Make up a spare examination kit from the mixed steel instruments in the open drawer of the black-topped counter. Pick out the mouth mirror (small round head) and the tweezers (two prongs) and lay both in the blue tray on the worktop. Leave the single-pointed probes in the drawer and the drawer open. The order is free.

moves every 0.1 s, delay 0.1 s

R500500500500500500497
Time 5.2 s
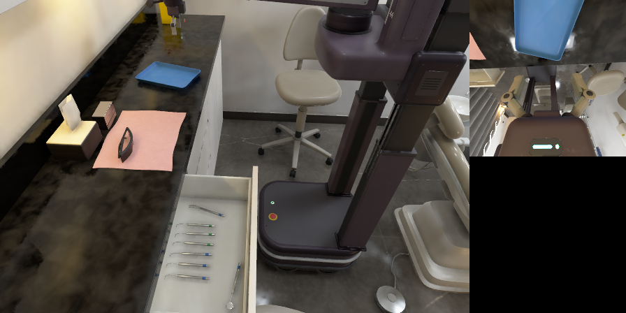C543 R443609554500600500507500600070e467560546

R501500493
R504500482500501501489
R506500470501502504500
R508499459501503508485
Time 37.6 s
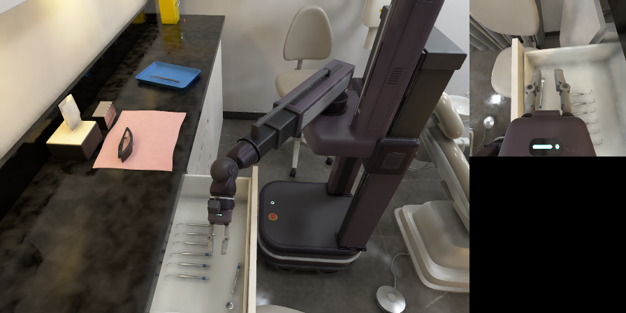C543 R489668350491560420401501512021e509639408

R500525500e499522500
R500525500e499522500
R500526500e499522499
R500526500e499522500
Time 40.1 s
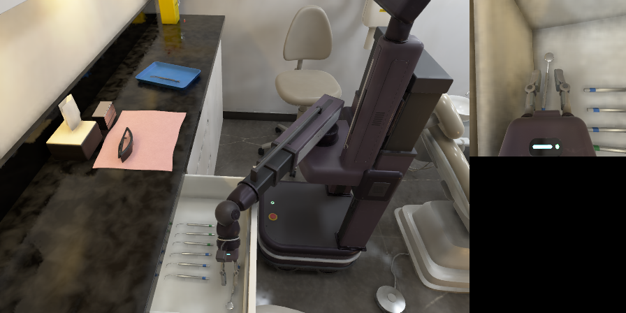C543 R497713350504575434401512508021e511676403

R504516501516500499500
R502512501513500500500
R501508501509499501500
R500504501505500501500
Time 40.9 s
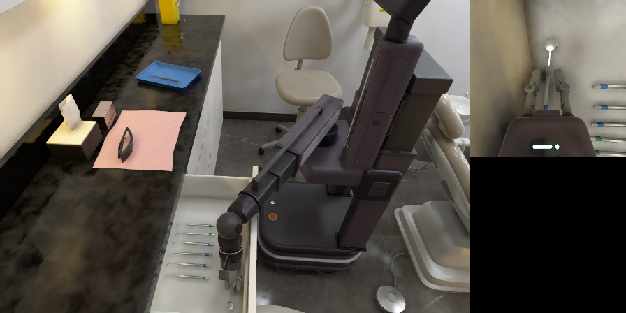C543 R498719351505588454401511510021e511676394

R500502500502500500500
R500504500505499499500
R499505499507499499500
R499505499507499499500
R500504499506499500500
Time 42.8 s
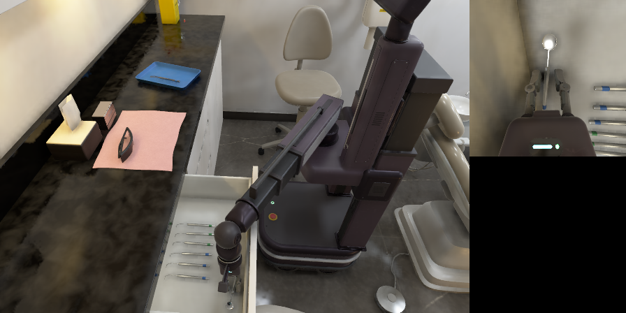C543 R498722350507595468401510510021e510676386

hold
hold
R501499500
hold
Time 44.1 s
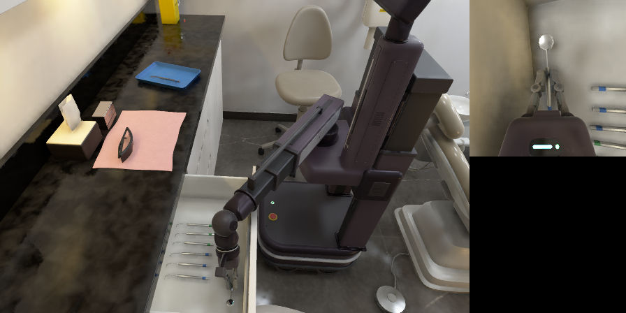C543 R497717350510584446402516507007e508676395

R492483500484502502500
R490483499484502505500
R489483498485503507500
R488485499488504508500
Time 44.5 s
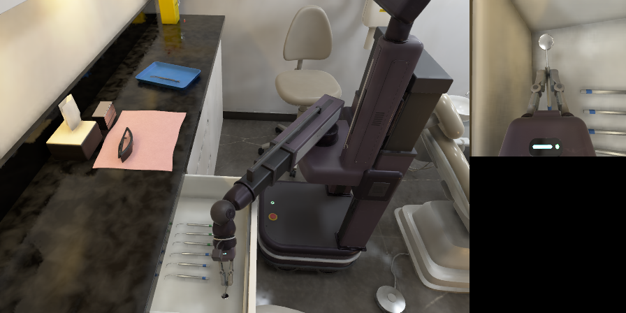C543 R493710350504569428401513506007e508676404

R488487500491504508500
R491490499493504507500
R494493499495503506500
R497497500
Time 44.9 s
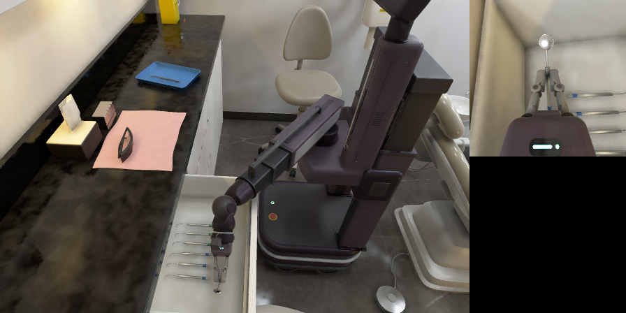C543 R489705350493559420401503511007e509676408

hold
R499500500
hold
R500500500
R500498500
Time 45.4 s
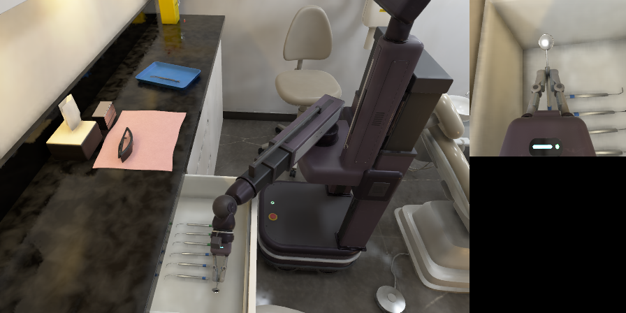C543 R488705350491558419401501511007e509676408

R500493500e501494500
R500488500e500488500
R500484500e501484500
R500480500e500481500
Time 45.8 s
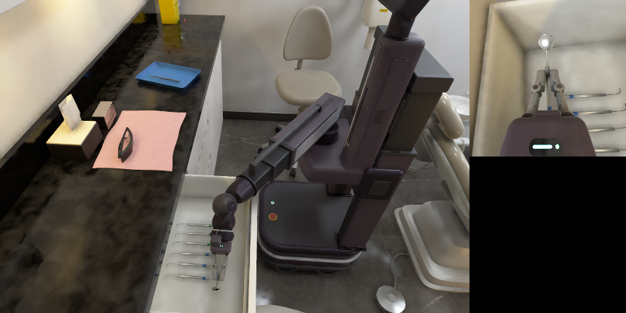C543 R488702350491558419401501511007e509674408

R500477500e501479501
R500473500e501478502
R500471500e501478502
R500473500e501478502
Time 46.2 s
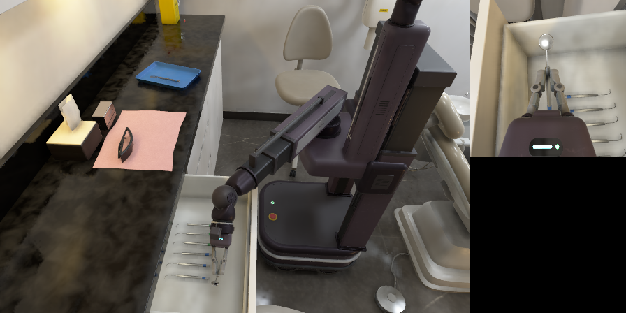C543 R488692350491557418401501511007e509664408

R500474500e500478501
R500475500e500478500
R500475500e500478500
R500474500e500478501
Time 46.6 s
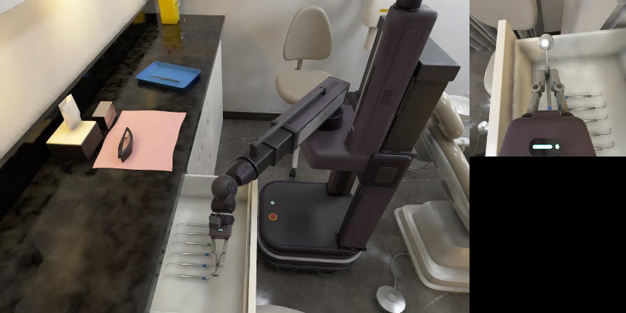C543 R488682350491556418401501511007e509654409

R500473500e500478501
R500473500e500478501
R500474500e500478500
R500475500e500478500
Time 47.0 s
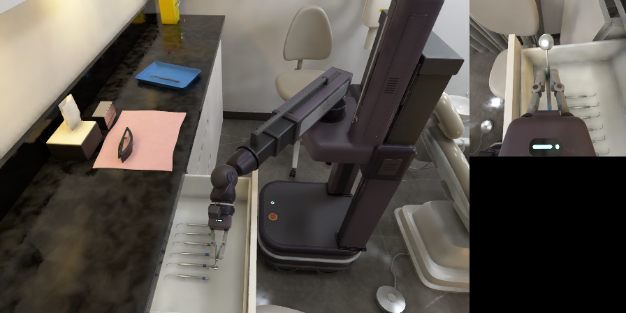C543 R488672350491556418401501511007e509644409

R500475500e500478500
R500475500e500478500
R500474500e500478501
R500474500e500478500
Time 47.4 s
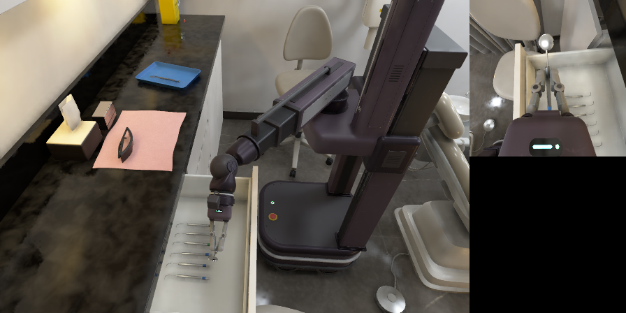C543 R488662350491557418401501511007e509634409

R499475500e500478500
R499474500e500478501
R500474500e500478501
R500474500e501478501
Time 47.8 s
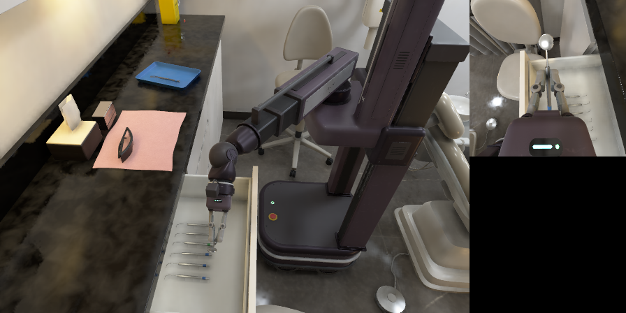C543 R488652350491556418401501511007e509624409

R500475500e501478500
R500477500e500478500
R500481500e500478498
R500486500e500484499
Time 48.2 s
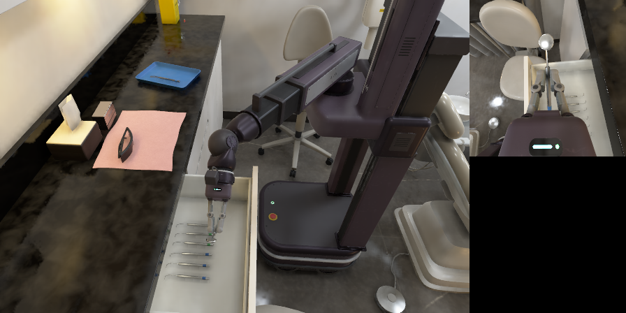C543 R488642350491557418401501511007e509614408

R500492500e500492500
hold
hold
R499500502
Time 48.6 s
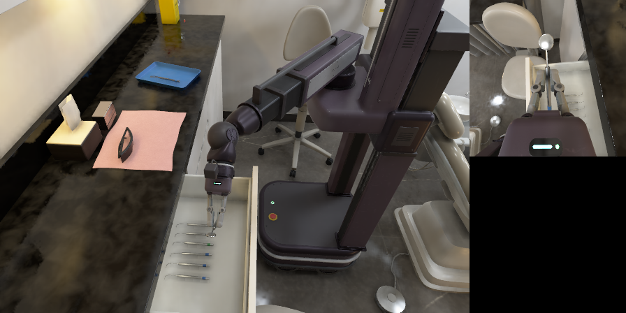C543 R488638350491558419401501511007e509610408

R496500511500502499500
R493500523500505498500
R491500534500508498500
R488500542500510499500
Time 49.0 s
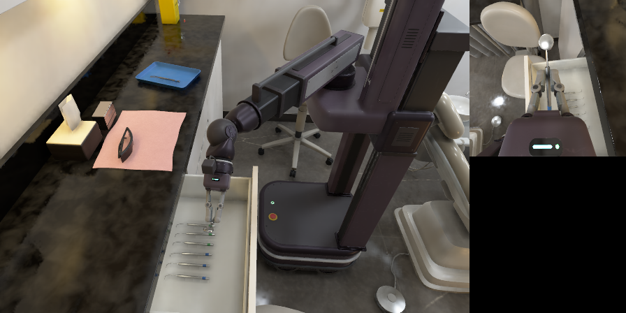C543 R487638354490558419401503515007e509610412

R486499547499512500500
R484498550499513501500
R484498551499514503500
R484498550500515504500
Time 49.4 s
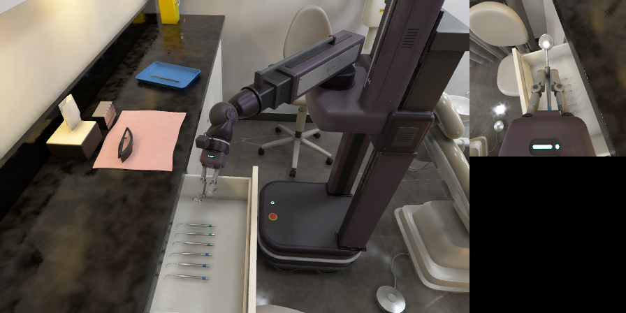C543 R481638374476557421405504531007e511610430

R482497550500516505500
R478496549500516506500
R473496546501516506500
R468497543502517506500
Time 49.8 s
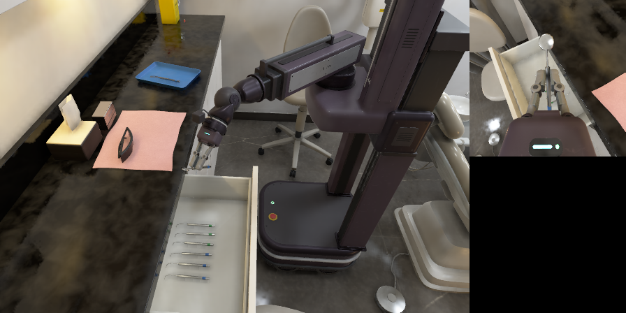C543 R473636396456554429414498551007e515610446

R465496542502517506500
R465496542502517506500
R466496542502516505500
R468496543502515505500
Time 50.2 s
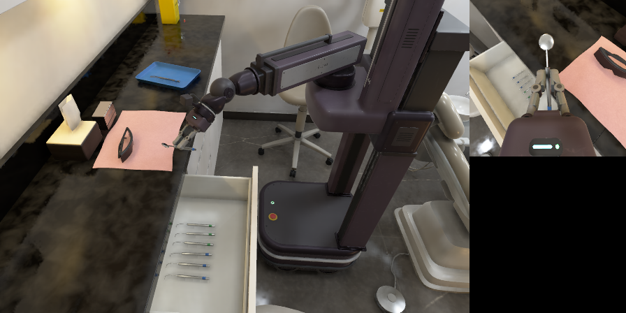C543 R459635415436551443430489570007e512610456

R470497545502515503500
R472498546501514502500
R474499548500513501500
R477499549500512500500
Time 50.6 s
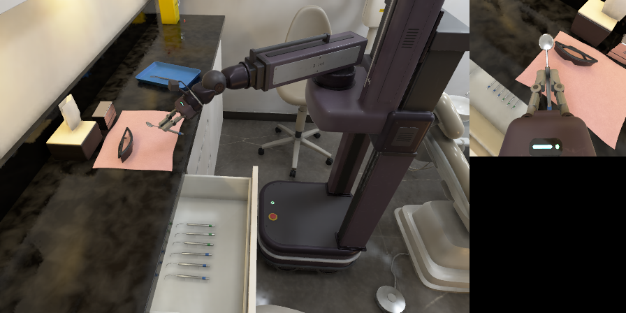C543 R446634435423549459447485583007e506610466

R479499549499511500500
R480500550499511500500
R482500551499511500500
R484500551499511500500
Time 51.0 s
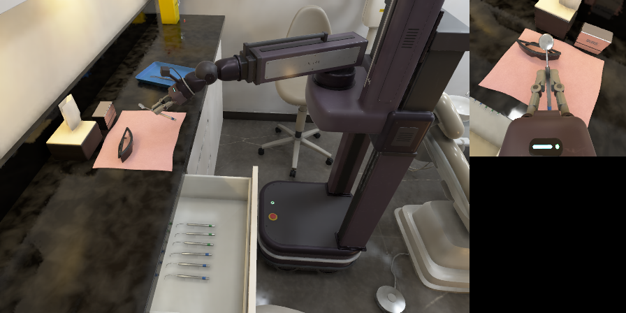C543 R437633456417548472461487591007e501610478

R486500551499511500500
R488500552498511500500
R490500553498511500500
R491500553499511500500
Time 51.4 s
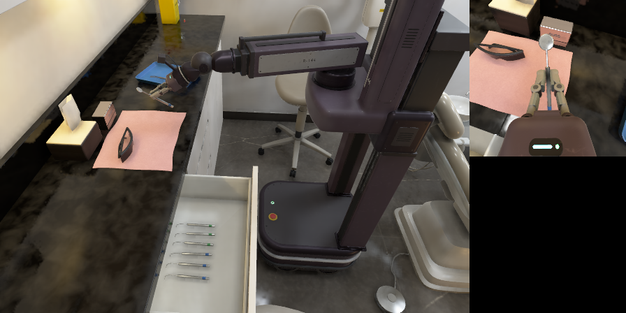C543 R431633479414548484476489596007e498610491

R493500553498510500500
R495501553497510499500
R498501553496510499500
R500502553495510499500
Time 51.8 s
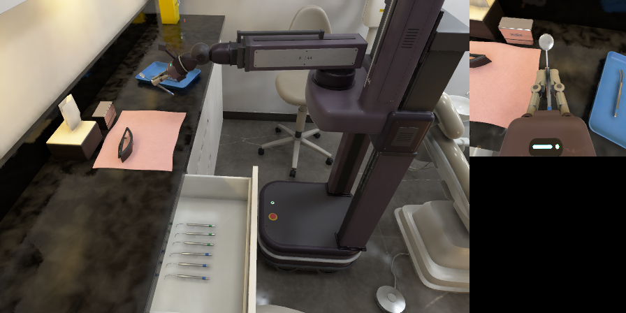C543 R428634502413549495490493599007e496610505

R504504553494509497500
R506507552493509496500
R506509552492509494500
R505512551491509491500
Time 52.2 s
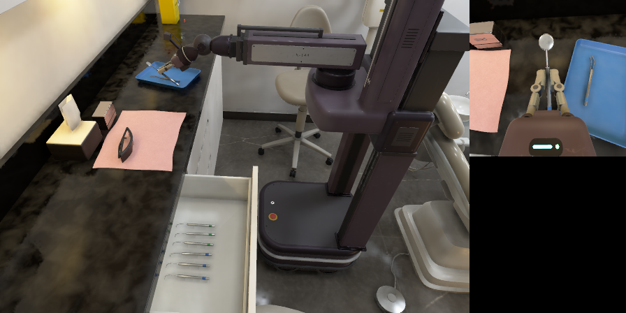C543 R430635525414552502504502600007e497610521

R500515550491509488500
R494518547492509487500
R490520542494509485500
R490521536495508484500
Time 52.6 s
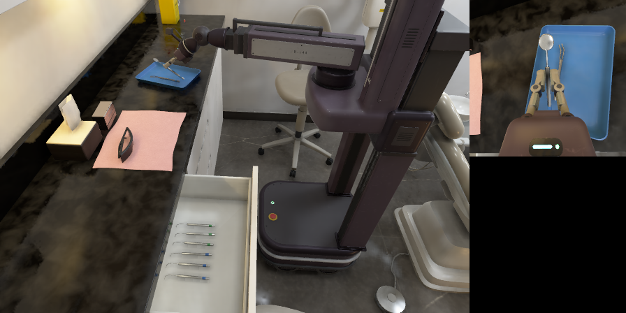C543 R430641547424565505518514597007e491610537

R492520529496506483500
R494518523496505483500
R496516515497504483500
R498513509498502485500
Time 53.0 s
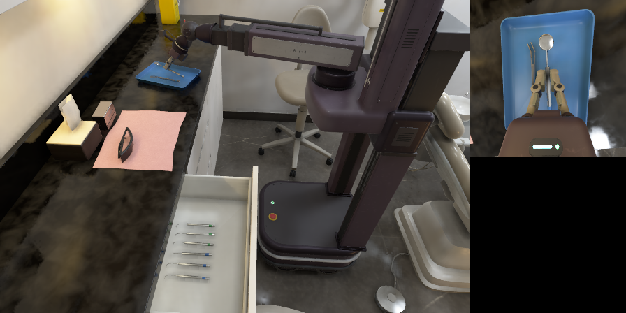C543 R427650560442581506531514594007e479610548

R499509505499501488500
R500506502499501492500
R500503501500500495500
hold
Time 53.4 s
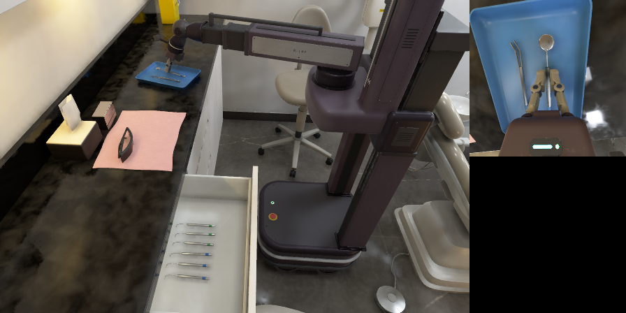C543 R426654563458591506536511593007e470610551

hold
hold
R500500500499500500500
R499501500499499498500
R499501500499499497500
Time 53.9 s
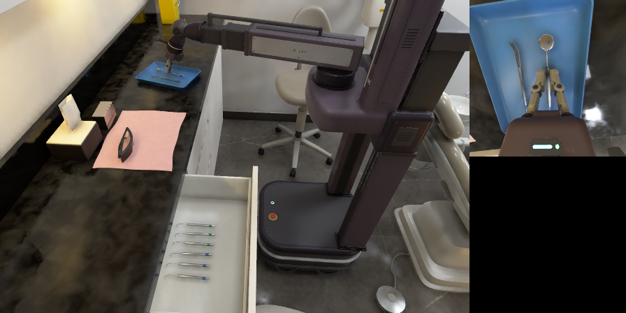C543 R426655563460592505536510593007e469610552

R499502500498500496500
R500502500498500496500
R500503500499499496500
R500503500499499496500
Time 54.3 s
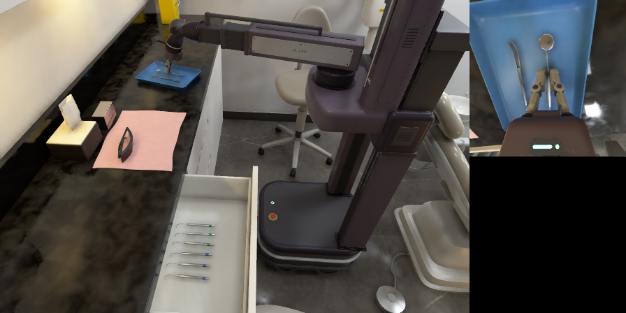C543 R426655563465594503536510593007e467610553

R499502500498500496500
R500500500500500501500
hold
hold
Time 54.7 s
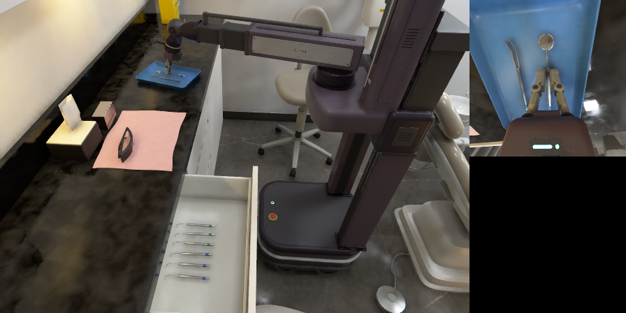C543 R426656563468595502535510593007e465610553

hold
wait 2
R500499500501500501500
R500498500501500502514
hold
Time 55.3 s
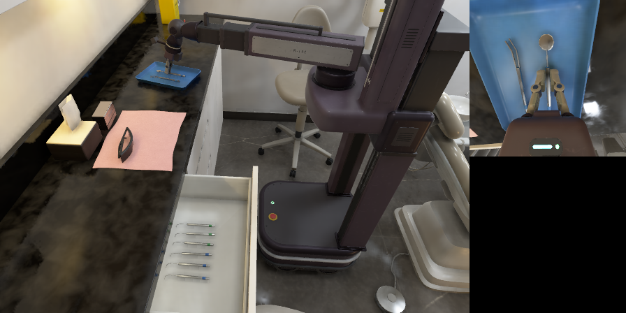C543 R426656563466594503535510593007e466610553

hold
R500500500
hold
hold
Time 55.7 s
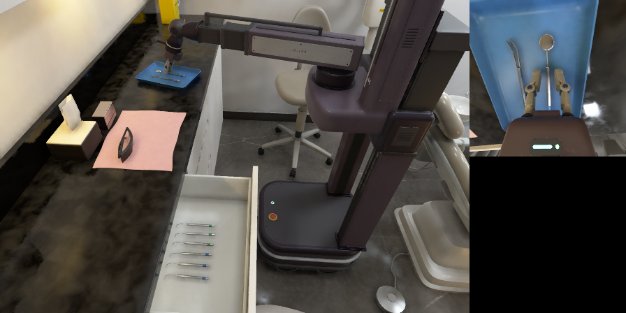C543 R426655563465594503535510593021e467610553

R502498500501501504500
R504495499501501508500
R506492499501500511500
R507489499501500513500
R509487498502500515500
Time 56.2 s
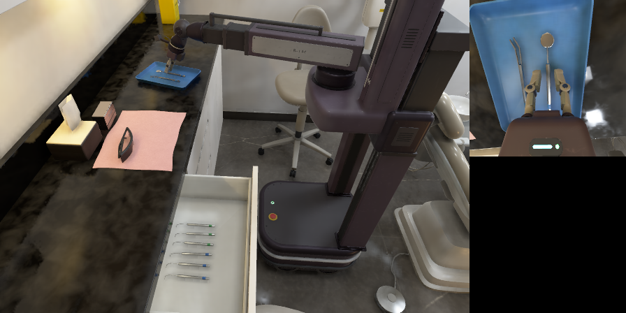C543 R428654563456590504534512593021e473610552

R510484497503500517540
R511482497503500517540
R512482496504501516540
R512482495504501515540
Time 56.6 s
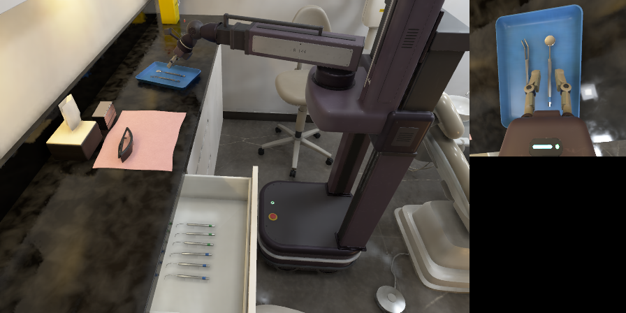C543 R432647562436576507531517594027e487610549

R511483495504501513532
R509487496504501510500
R507491496504501507500
R503495498
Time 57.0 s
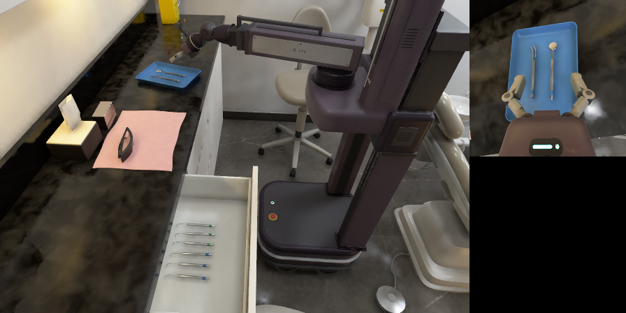C543 R437640560423562513529517594070e498610544

R501498499
hold
hold
R500499500
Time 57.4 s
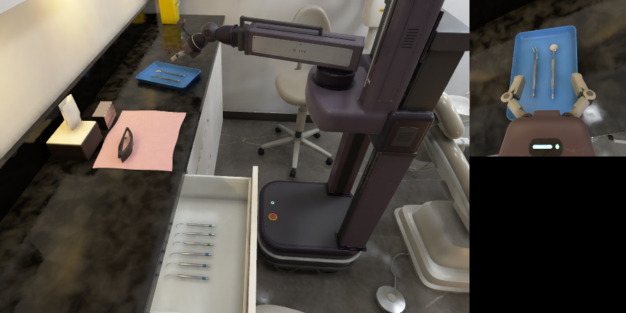C543 R438639559421559514529516594070e500610543

R500495500e500495500
R500488500e500488500
R500480500e500482500
R500474500e501478500
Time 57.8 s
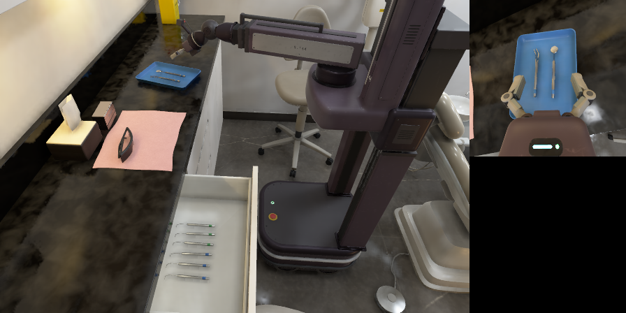C543 R438635559421559514529516594070e500607543

R500471500e502478500
R500473500e501478500
R500474500e501478500
R499477500e499478500
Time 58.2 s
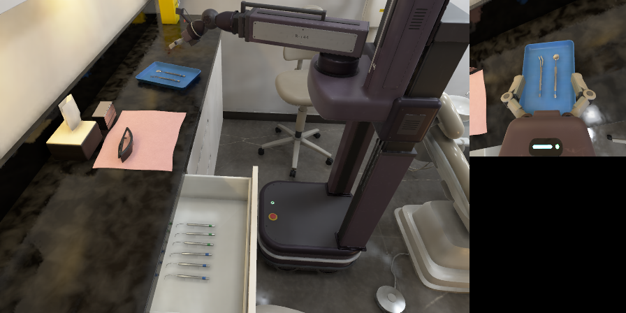C543 R438624559420558515529516594070e500597543

R499483500e498480501
R500492500
hold
hold
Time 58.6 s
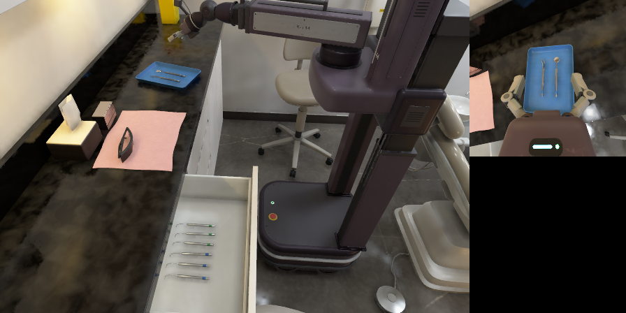C543 R438619559421560514529516594070e500590543

hold
hold
hold
hold
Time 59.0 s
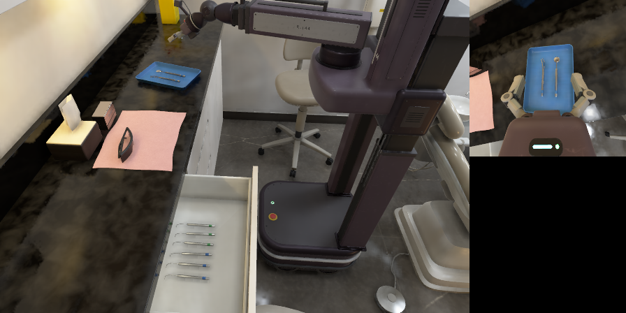C543 R438619559421559514529516594070e500590543

hold
hold
hold
hold
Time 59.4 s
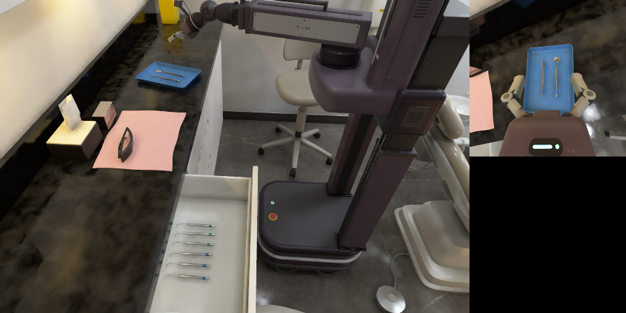C543 R438619559421559514529516594070e500590543

done
